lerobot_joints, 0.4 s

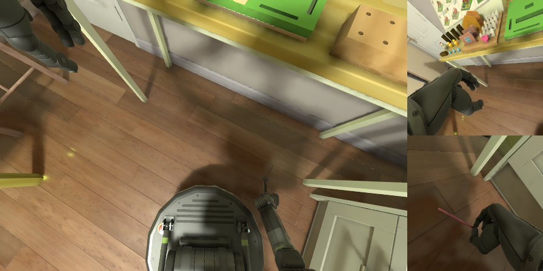R joints 5 5 -1 63 145 48 -56, 208 -343 70, 1 12 -99, -8 -99 -12, 0, tips 17 39 106, 19 54 108, 6 45 65, -10 41 58, -22 41 52. L joints 134 51 -60 132 86 -115 87, 478 196 824, 0 0 -100, -98 -21 0, 32, tips 15 -23 124, 24 -70 125, 7 -70 125, -10 -40 66, -21 -39 59. Torso joints 9. Base. Camera 313 2 985, 26 2 -96, 2 -100 -1
{"right_j1.pos": 4.9, "right_j2.pos": 5.1, "right_j3.pos": -0.7, "right_j4.pos": 62.9, "right_j5.pos": 144.7, "right_j6.pos": 47.6, "right_j7.pos": -56.0, "right_grip.pos": 0, "right_thumb_x.pos": 17.5, "right_thumb_y.pos": 38.8, "right_thumb_z.pos": 106.4, "right_index_x.pos": 18.8, "right_index_y.pos": 54.0, "right_index_z.pos": 107.9, "right_middle_x.pos": 6.5, "right_middle_y.pos": 44.8, "right_middle_z.pos": 64.6, "right_ring_x.pos": -10.4, "right_ring_y.pos": 41.3, "right_ring_z.pos": 57.9, "right_little_x.pos": -21.7, "right_little_y.pos": 40.9, "right_little_z.pos": 52.4, "left_j1.pos": 134.4, "left_j2.pos": 50.8, "left_j3.pos": -60.2, "left_j4.pos": 132.3, "left_j5.pos": 86.0, "left_j6.pos": -115.2, "left_j7.pos": 86.9, "left_grip.pos": 33, "left_thumb_x.pos": 15.0, "left_thumb_y.pos": -23.4, "left_thumb_z.pos": 124.2, "left_index_x.pos": 23.9, "left_index_y.pos": -70.0, "left_index_z.pos": 125.4, "left_middle_x.pos": 6.6, "left_middle_y.pos": -70.0, "left_middle_z.pos": 125.4, "left_ring_x.pos": -10.2, "left_ring_y.pos": -40.2, "left_ring_z.pos": 65.8, "left_little_x.pos": -21.2, "left_little_y.pos": -39.2, "left_little_z.pos": 59.4, "t1.pos": 9.2, "forward.pos": 0.0, "left.pos": 0.0, "turn_left.pos": 0.0}

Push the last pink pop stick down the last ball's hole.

{"right_j1.pos": 1.4, "right_j2.pos": 5.6, "right_j3.pos": -0.1, "right_j4.pos": 74.7, "right_j5.pos": 149.0, "right_j6.pos": 54.2, "right_j7.pos": -62.3, "right_grip.pos": 0, "right_thumb_x.pos": 17.9, "right_thumb_y.pos": 41.7, "right_thumb_z.pos": 104.4, "right_index_x.pos": 19.6, "right_index_y.pos": 50.5, "right_index_z.pos": 106.0, "right_middle_x.pos": 6.4, "right_middle_y.pos": 44.9, "right_middle_z.pos": 64.6, "right_ring_x.pos": -10.6, "right_ring_y.pos": 41.5, "right_ring_z.pos": 57.8, "right_little_x.pos": -21.0, "right_little_y.pos": 40.1, "right_little_z.pos": 52.9, "left_j1.pos": 134.4, "left_j2.pos": 50.8, "left_j3.pos": -60.2, "left_j4.pos": 132.3, "left_j5.pos": 86.0, "left_j6.pos": -115.2, "left_j7.pos": 86.9, "left_grip.pos": 33, "left_thumb_x.pos": 14.8, "left_thumb_y.pos": -23.5, "left_thumb_z.pos": 124.2, "left_index_x.pos": 23.9, "left_index_y.pos": -70.5, "left_index_z.pos": 125.4, "left_middle_x.pos": 6.5, "left_middle_y.pos": -70.2, "left_middle_z.pos": 125.4, "left_ring_x.pos": -10.3, "left_ring_y.pos": -40.8, "left_ring_z.pos": 65.0, "left_little_x.pos": -21.1, "left_little_y.pos": -39.4, "left_little_z.pos": 59.3, "t1.pos": 9.2, "forward.pos": 0.0, "left.pos": 0.2, "turn_left.pos": 0.0}
